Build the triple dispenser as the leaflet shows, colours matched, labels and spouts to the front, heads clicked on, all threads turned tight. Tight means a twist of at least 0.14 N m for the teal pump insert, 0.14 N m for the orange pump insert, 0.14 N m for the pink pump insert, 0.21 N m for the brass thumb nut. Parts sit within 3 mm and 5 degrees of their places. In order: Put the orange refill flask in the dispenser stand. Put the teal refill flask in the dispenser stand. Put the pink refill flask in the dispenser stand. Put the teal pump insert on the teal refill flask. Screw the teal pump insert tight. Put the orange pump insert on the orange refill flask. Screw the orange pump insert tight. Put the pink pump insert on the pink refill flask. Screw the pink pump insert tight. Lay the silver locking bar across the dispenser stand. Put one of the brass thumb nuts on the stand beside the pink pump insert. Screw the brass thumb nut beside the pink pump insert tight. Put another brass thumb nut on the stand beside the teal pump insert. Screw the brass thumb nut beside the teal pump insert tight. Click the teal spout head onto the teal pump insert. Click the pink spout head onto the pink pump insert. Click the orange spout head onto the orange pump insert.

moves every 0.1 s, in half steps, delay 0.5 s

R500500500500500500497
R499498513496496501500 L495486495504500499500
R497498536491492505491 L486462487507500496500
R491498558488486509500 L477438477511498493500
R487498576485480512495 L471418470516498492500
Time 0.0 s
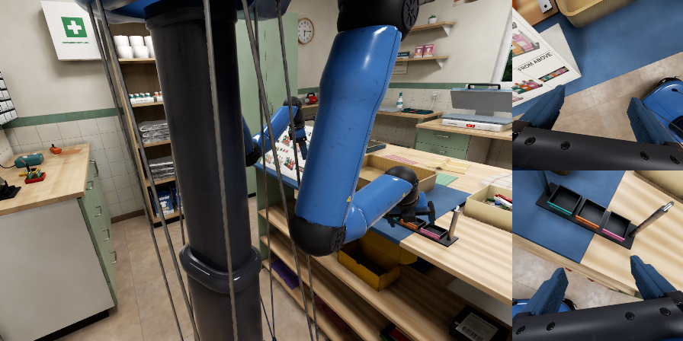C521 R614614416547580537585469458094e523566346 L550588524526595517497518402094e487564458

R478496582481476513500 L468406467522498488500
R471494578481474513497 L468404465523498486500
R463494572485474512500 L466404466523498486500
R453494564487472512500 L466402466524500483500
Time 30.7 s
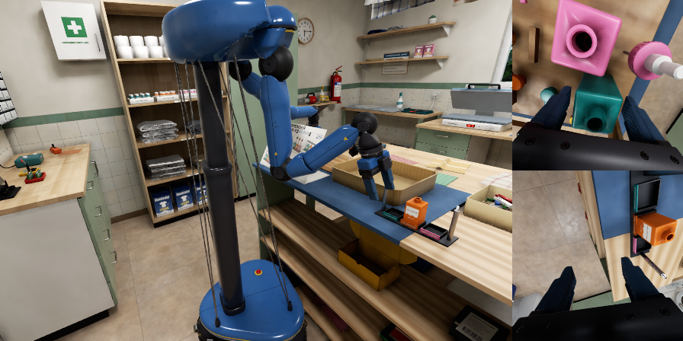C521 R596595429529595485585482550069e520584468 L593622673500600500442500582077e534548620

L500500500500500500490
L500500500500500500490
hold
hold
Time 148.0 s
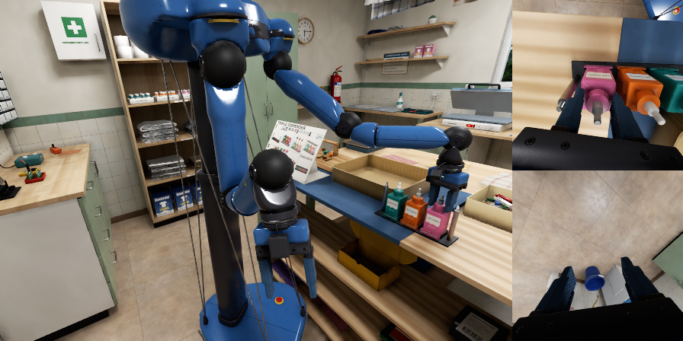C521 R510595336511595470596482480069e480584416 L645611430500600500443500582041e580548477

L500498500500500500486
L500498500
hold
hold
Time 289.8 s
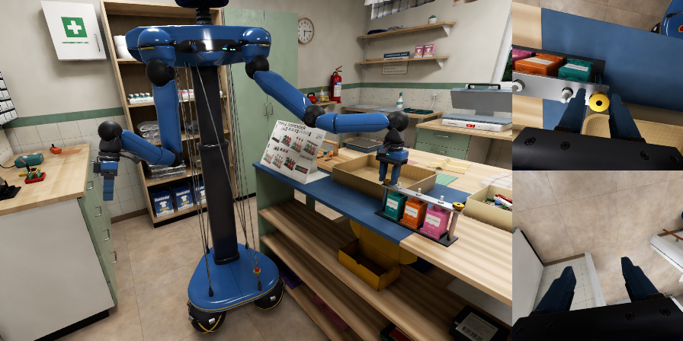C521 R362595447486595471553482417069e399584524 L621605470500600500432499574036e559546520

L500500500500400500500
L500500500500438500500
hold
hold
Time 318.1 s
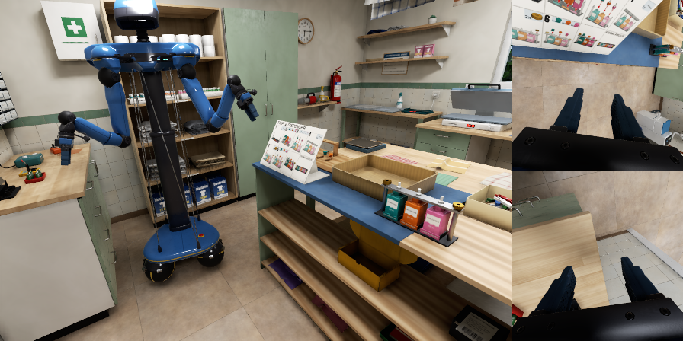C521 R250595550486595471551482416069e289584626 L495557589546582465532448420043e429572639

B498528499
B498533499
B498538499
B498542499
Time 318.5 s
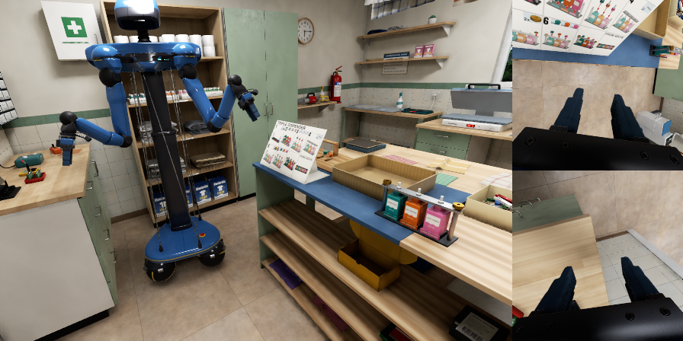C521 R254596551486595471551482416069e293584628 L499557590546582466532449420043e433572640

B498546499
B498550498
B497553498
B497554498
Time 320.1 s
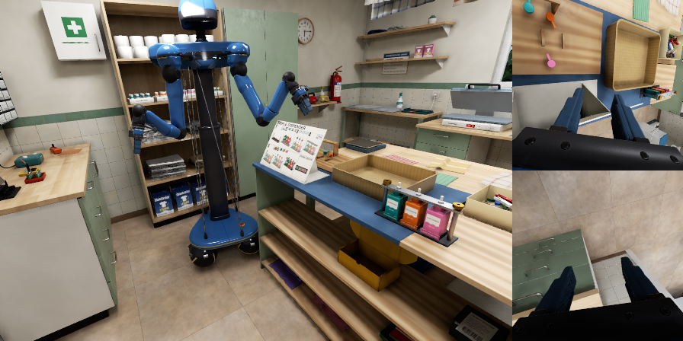C521 R332595586485595471549482415069e372584661 L578557620545582464531449420043e512572671

B499530499
B499524499
B499519499
B499513500
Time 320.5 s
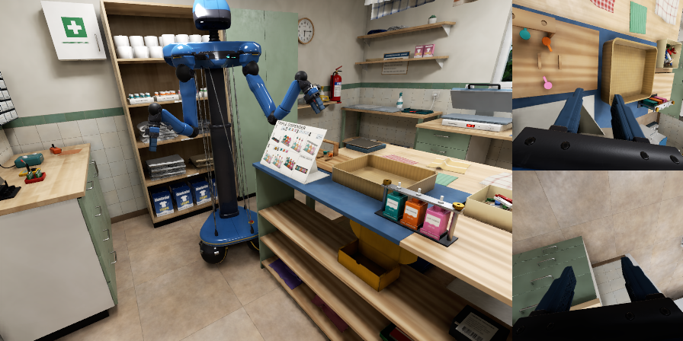C521 R350595593485595472549482415069e390584669 L596557626545582464530449420043e531572678

B499507500
hold
hold
hold
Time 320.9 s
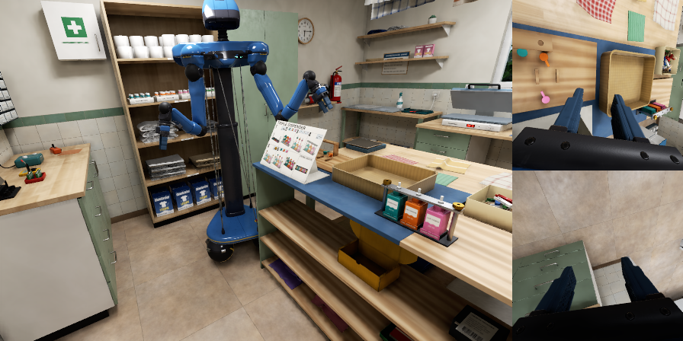C521 R361595598485595472549482415069e400584673 L607557630544582464530449420043e541572681

hold
hold
hold
L491520515505496503500
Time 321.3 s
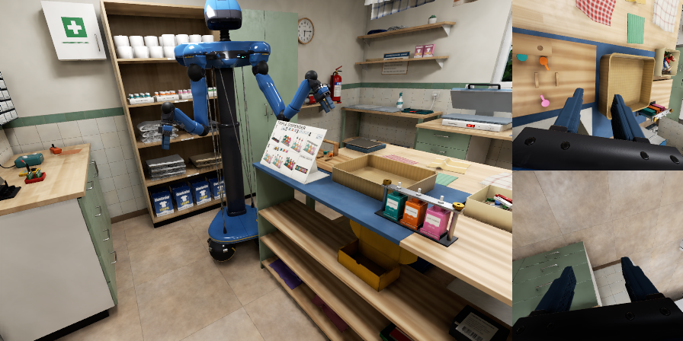C521 R362595598485595472549482415069e402584673 L608557631545582464530449420043e543572682

L479540528509492504500
L468560542516488504500
L462576552520484505500
L465586555522482506500
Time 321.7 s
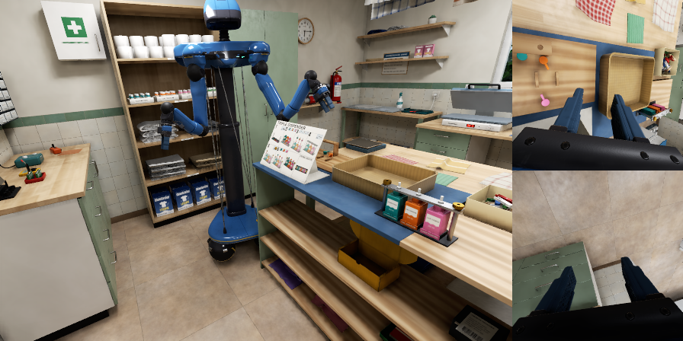C521 R362595598485595472549482415069e402584673 L608557631545582464530449420043e543572682

L473590553522480506500
L482594548524480506500
L489596542527478507500
L502596532528478505500
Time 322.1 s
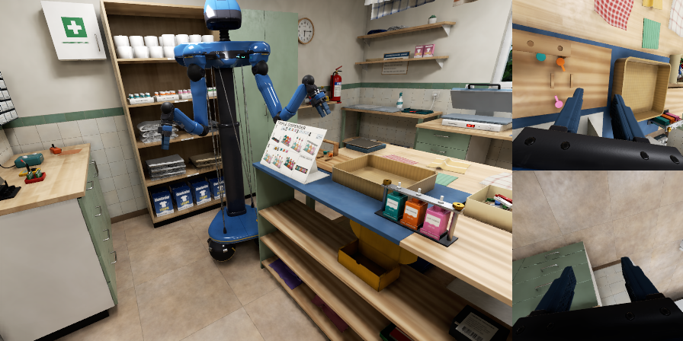C521 R362595598485595472549482415069e402584673 L602570639544587477539459418043e534577688

L516596523528478505500
L528594513528480505500
L537588507526480503500
L536580509519484501500
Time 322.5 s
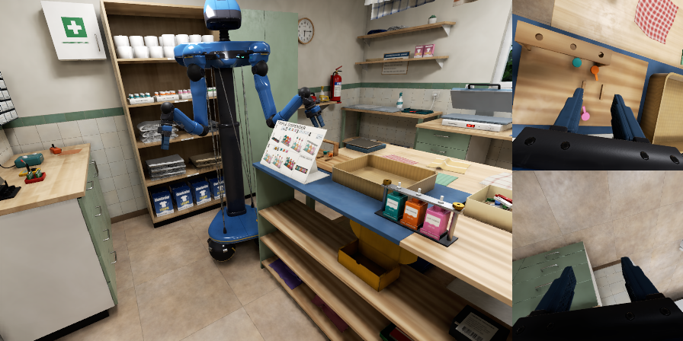C521 R362595598485595472549482415069e402584673 L597591650542591501554476419043e524581695

L530568513513490501500
L520548513506496500500
L513528511
L505512505
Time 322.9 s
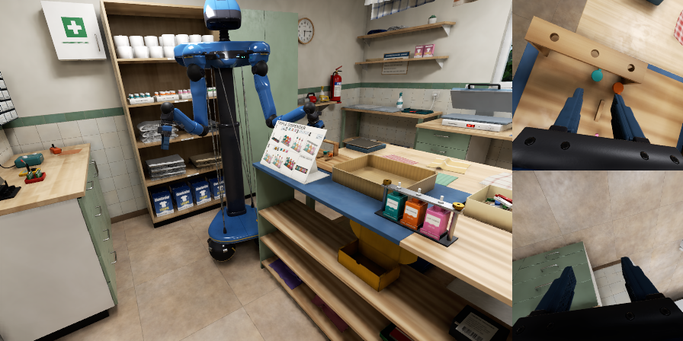C521 R362595598485595472549482415069e402584673 L603612654536589527567495426043e526580692

L501504502
hold
hold
L505512503
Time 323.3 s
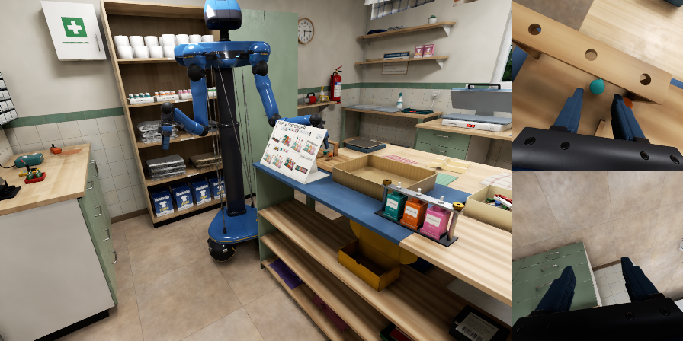C521 R362595598485595472549482415069e402584673 L608624656534587534570500429043e529579690

L511526510
L514532513
L514534515
L511528511
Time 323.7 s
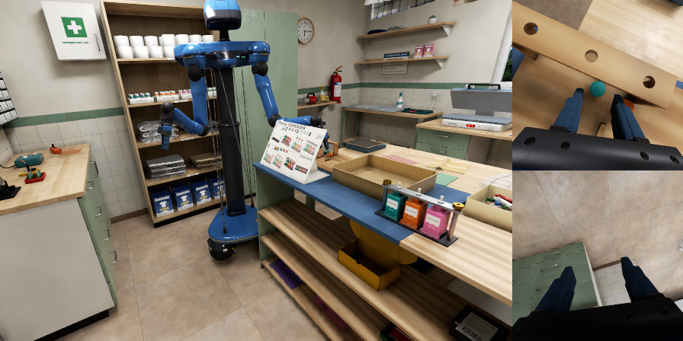C521 R362595598485595472549482415069e402584673 L608624656535588534570500429043e529579690

L508520506
L503510503
hold
hold
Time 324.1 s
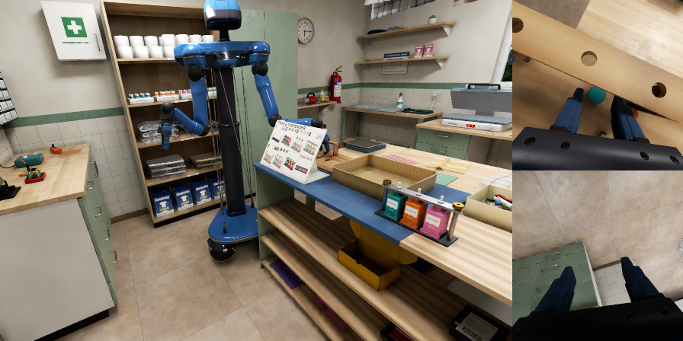C521 R362595598485595472549482415069e402584673 L611631659534588534570500429043e530579691

L500498500500500500460
L500498500500500500460
L500500500500500500460
hold
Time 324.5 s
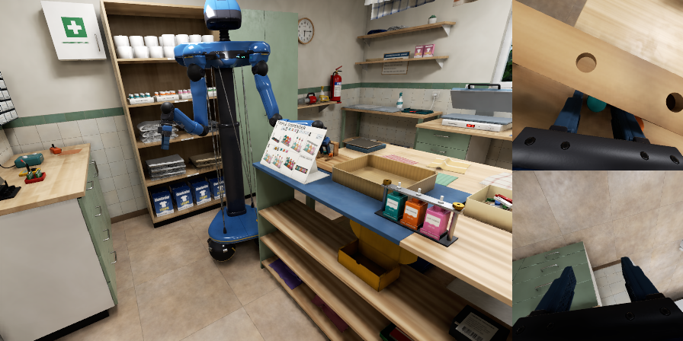C521 R362595598485595472549482415069e402584673 L612634660535588534570500429043e530579691

hold
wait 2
L500498500500500500470
hold
hold
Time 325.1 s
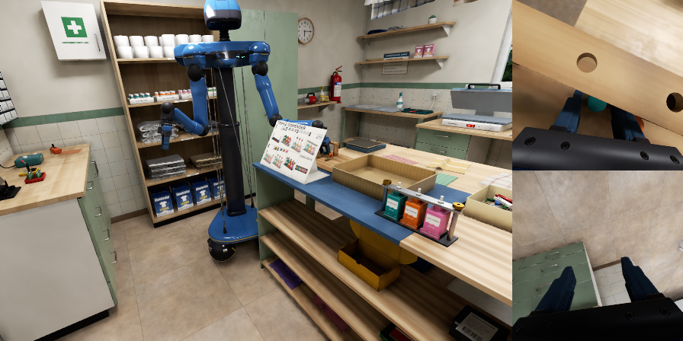C521 R362595598485595472549482415069e402584673 L612634660535588534570500429043e530579691

hold
L498478501501498498500
L497460497500494494500
L493468488494486487500
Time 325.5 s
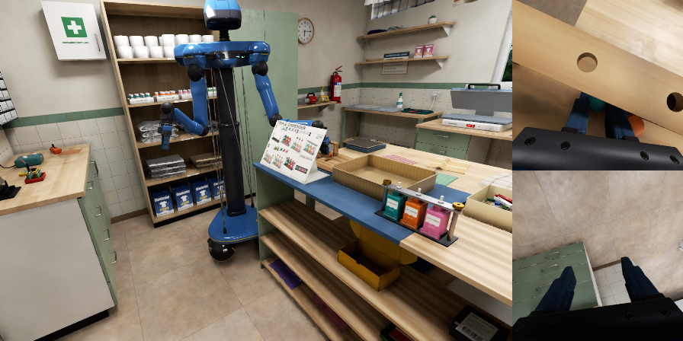C521 R362595598485595472549482415069e402584673 L612634660535588534570500429025e530579691

L488482478492478484500
L488486472486472485500
L492482471478470489500
L492482471476472494500
L492482471476472494500
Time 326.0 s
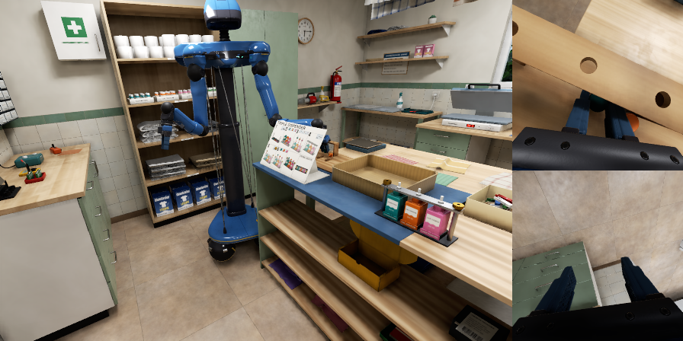C521 R362595598485595472549482415069e402584673 L611628659537586535572497431025e529579691

L494480470476470494500
L492480471476470496500
L492480471477472498500
L494480470477472498500
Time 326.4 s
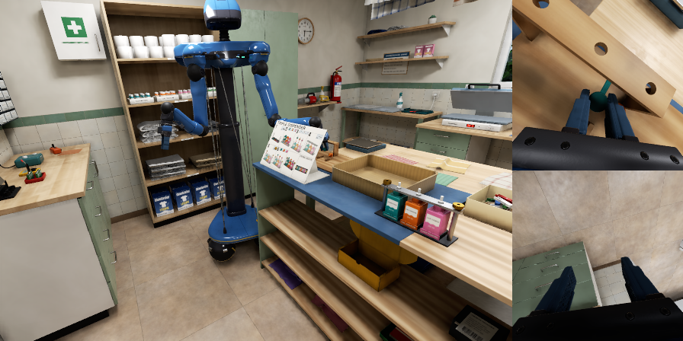C521 R362595598485595472549482415069e402584673 L609625653538587531584481449025e529579690

L494478470479470497500
L494478470477470500500
L494478470477470500500
L495478472479470499500
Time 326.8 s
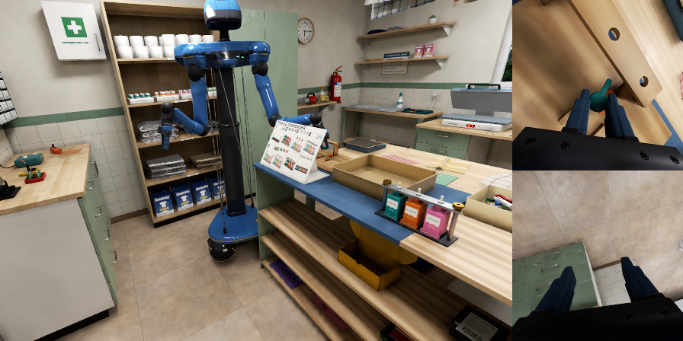C521 R362595598485595472549482415069e402584673 L607621647535591523592471474025e530578688

L497476472479470499500
L499476473477468500500
L498476476478468502500
L498474478480468501500
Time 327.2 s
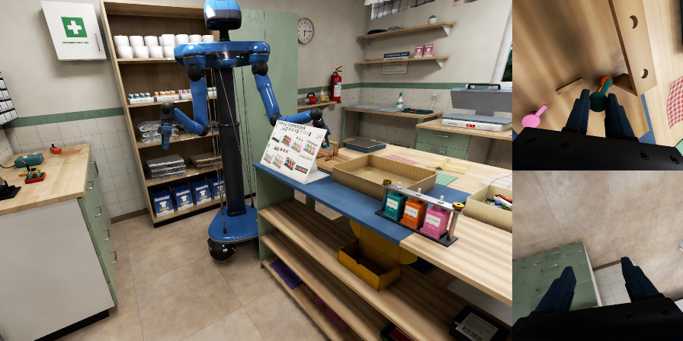C521 R362595598485595472549482415069e402584673 L606616640532594515595467501025e532577686

L500472477482468501500
L502472477482468501500
L502474477480468501500
L503472479480468501500
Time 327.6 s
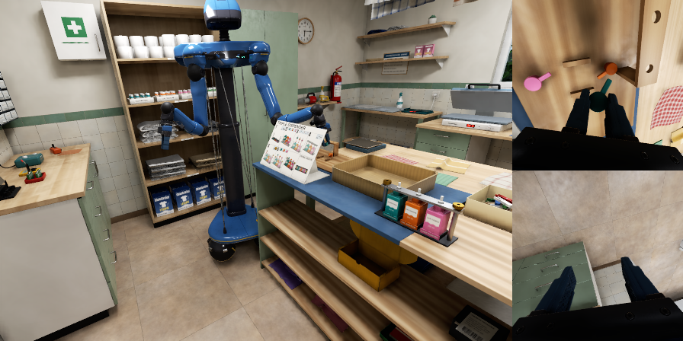C521 R362595598485595472549482415069e402584673 L605611634530595506591470529025e533576684

L505470480482468501500
L507468481482468501500
L507468481482468501500
L508468483482468501500
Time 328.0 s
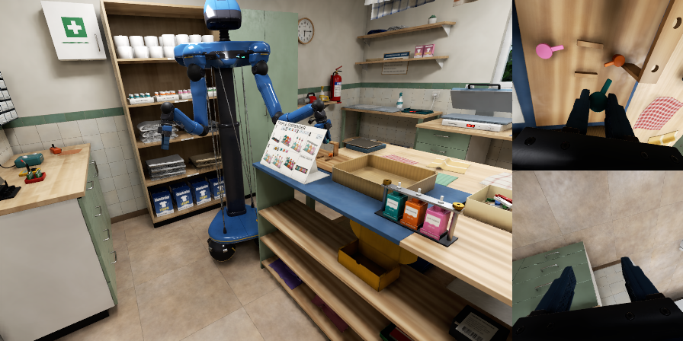C521 R362595598485595472549482415069e402584673 L605605629528596499580477555025e535575682

L508468483482466501500
L510466485482466501500
L511466487484468500500
L511466489484468500500
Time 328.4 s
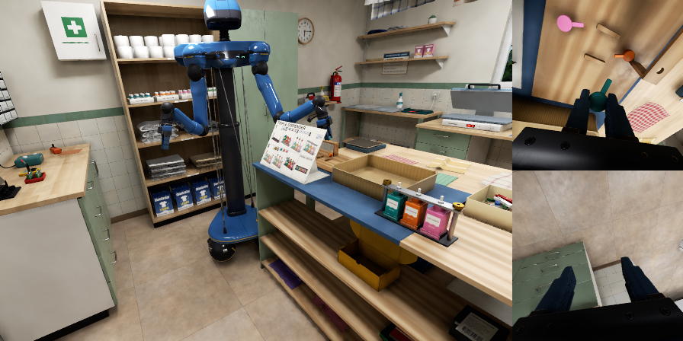C521 R362595598485595472549482415069e402584673 L607598624529595492564487576025e538573680

L513464488482466501500
L513464488482466503500
L513464488482468503500
L513464488482468503500
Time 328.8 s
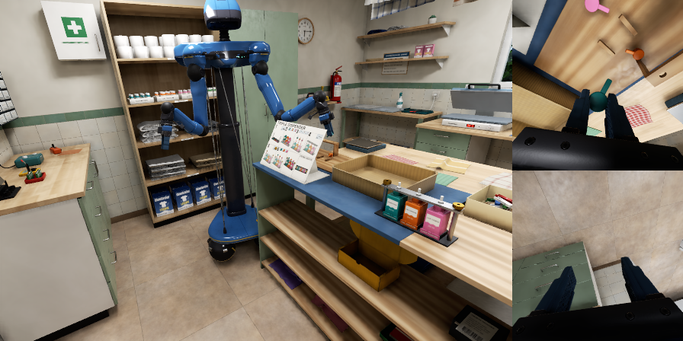C521 R362595598485595472549482415069e402584673 L609591621531594487542499591025e540571678

L516464490483466505500
L516464490483466505500
L516466490483468507500
L516466490483468507500
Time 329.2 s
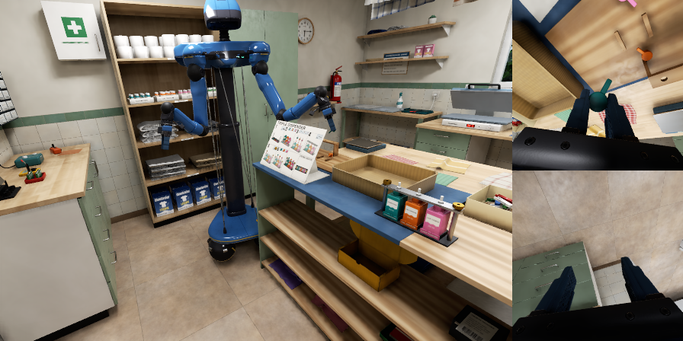C521 R362595598485595472549482415069e402584673 L612583618534593483518512598025e543569676

L514466490484468508500
L514466490484468510500
L516466492484466510500
L516466492486466510500
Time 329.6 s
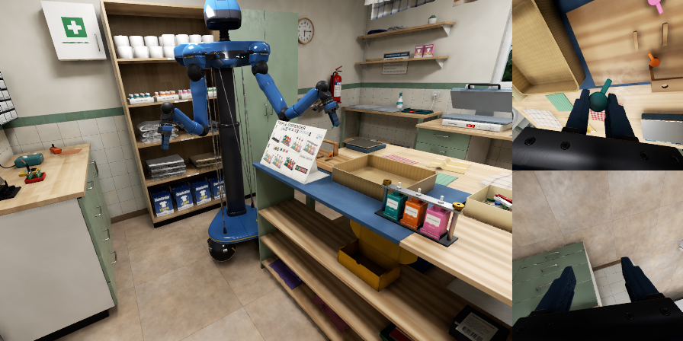C521 R362595598485595472549482415069e402584673 L615575615535591479492525596025e546566673

L516466492487468512500
L516468492487468514500
L517466493487468514500
L517468493487468514500
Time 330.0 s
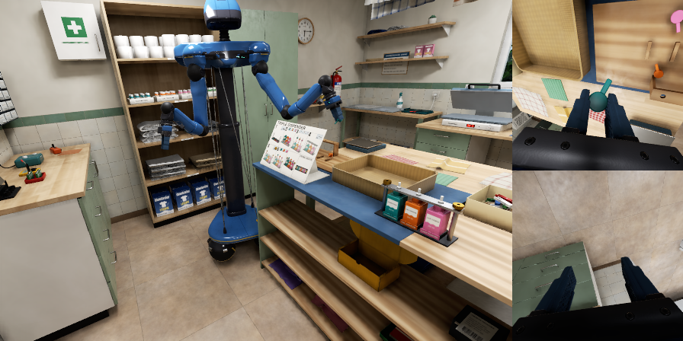C521 R362595598485595472549482415069e402584673 L618568613534591477466535587025e551561670

L515474494490474511500
L512480497494480508500
L504490499497490505500
L500496500
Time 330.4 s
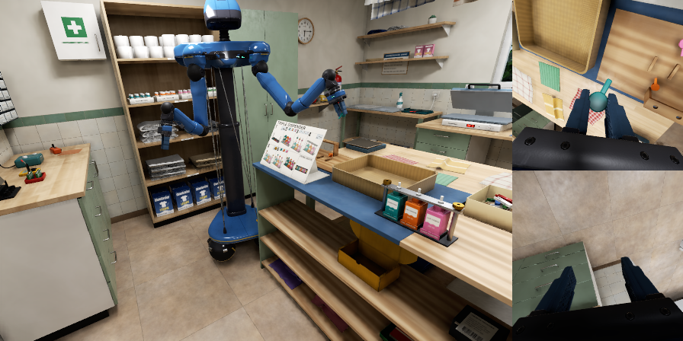C521 R362595598485595472549482415069e402584673 L622561611532592476442539571025e557555667

L500500500500500500500
hold
hold
B500496500
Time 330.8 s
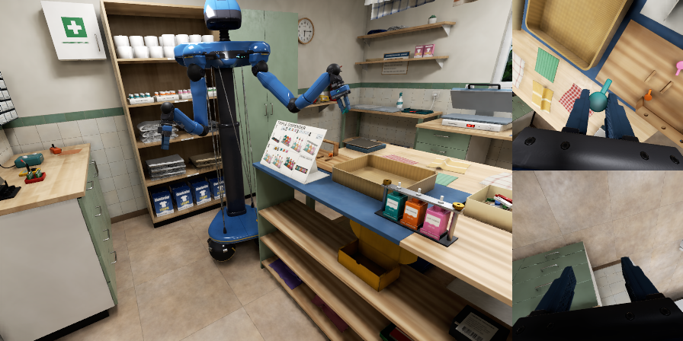C521 R362595598485595472549482415069e402584673 L625555610529592475427538557025e560551665

B501489500
B502480501
B503472501
B504465501
B505459501
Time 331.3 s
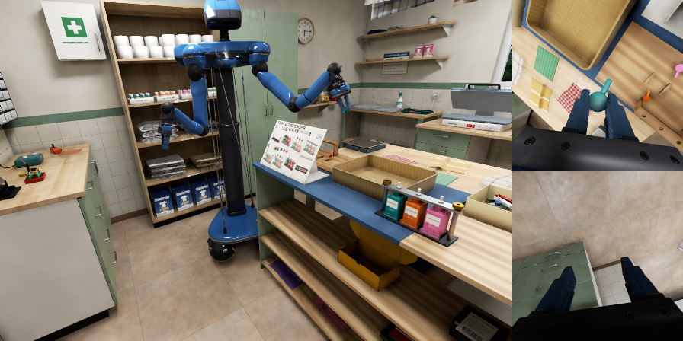C521 R361595598485595472549482415069e401584673 L625556610529593475427538557025e560551665

B506453502
B506447502
B506443502
B507439502
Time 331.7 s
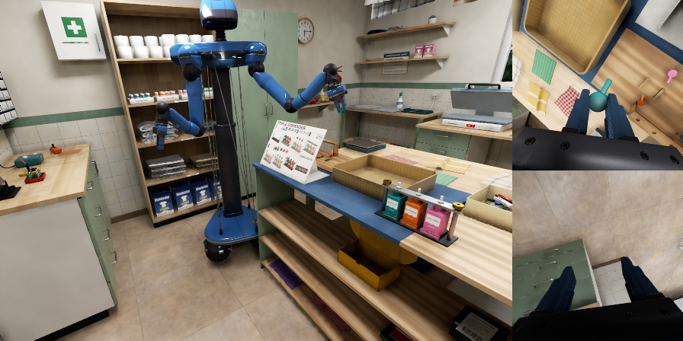C521 R351595593485595471549482415069e391584668 L615556606529593475427538557025e549551660

B507436502
B507434502
B507434503
B508433503
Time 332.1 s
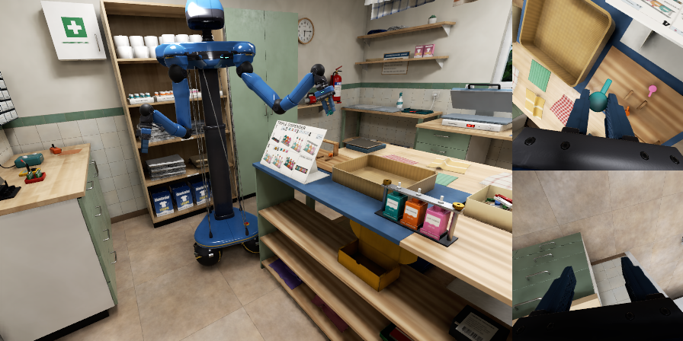C521 R331595583485595471550482415069e370584658 L594556597529593476426538556025e529551651

B508435502
B507437502
B507440502
B506444502
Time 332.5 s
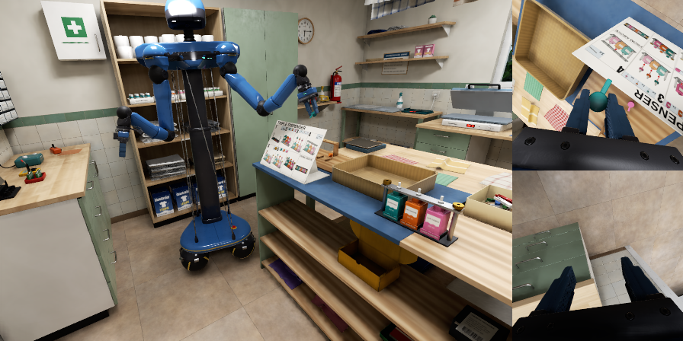C521 R305595570485595471550482415069e344584646 L568555586529593476426538556025e502551640

B506449502
B505454502
B504460501
B503467501
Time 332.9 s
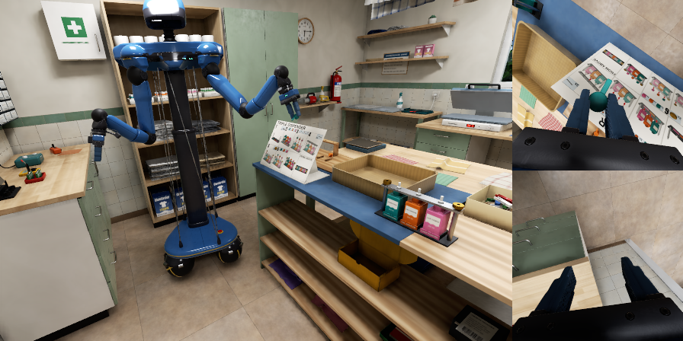C521 R280595557486595471551482416069e319584633 L543555575530593476426538555025e477551628

B503475501
B502483501
B501490500
B501497500
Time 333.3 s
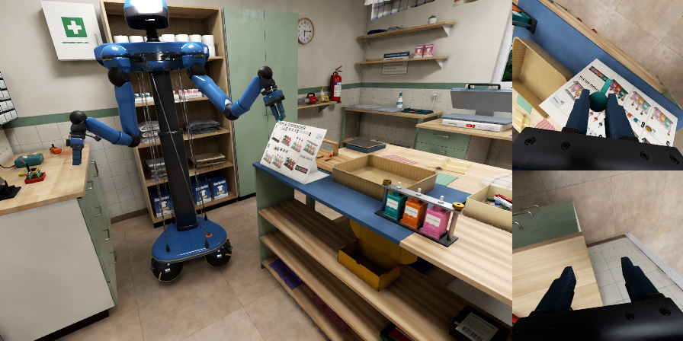C521 R261595548486595471551482416069e300584624 L524555566530593476425538555025e458551620

B502501500
B504503500
B507503500
B510504500
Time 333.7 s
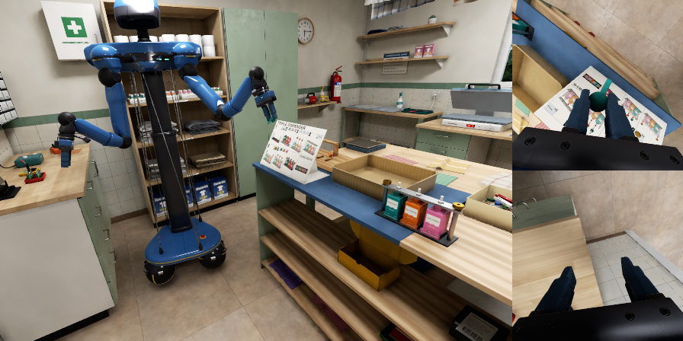C521 R254595544486595471551482416069e292584620 L517555563530592477425538555025e451551617

B512505501
B514507501
B515508500
B518509500
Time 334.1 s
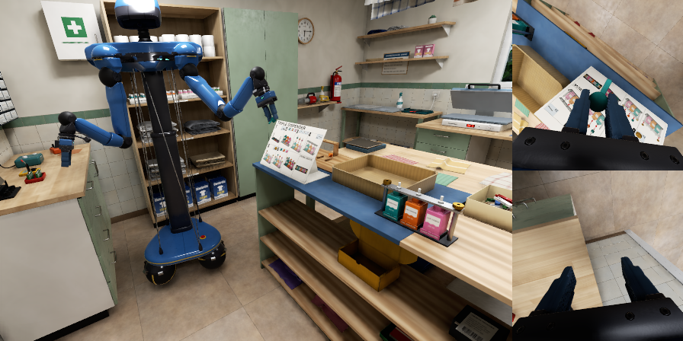C521 R256595543486595471551482416069e294584619 L519555563530593476425538554025e453551615

B520509501
B522510501
B524512501
B526513501
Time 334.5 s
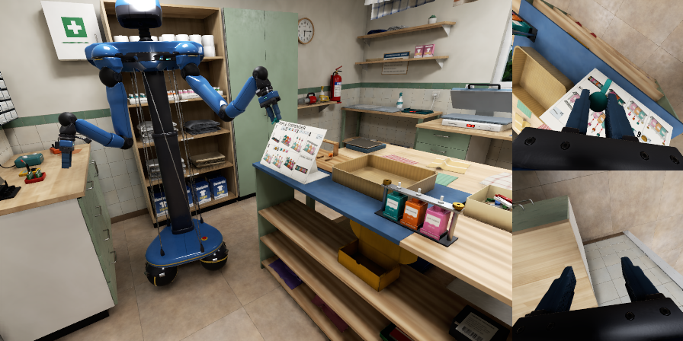C521 R261595538486595471551482416069e299584614 L523555557530593476425538555025e457551611

B528513501
B529514501
B531515502
B532515502
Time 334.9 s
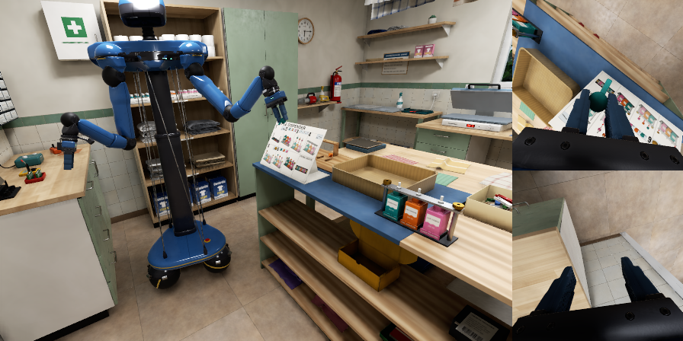C521 R269595530486595471552482416069e306584606 L531555551530592476425538554025e465551603

B534516501
B535517501
B536517501
B536517501
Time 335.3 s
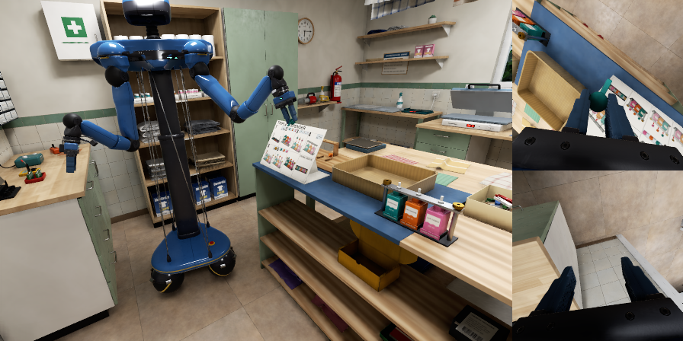C521 R280595520486595471552482416069e317584596 L542555541530593477425538554025e475551594

B537518502
B538518502
B539518501
B539518501
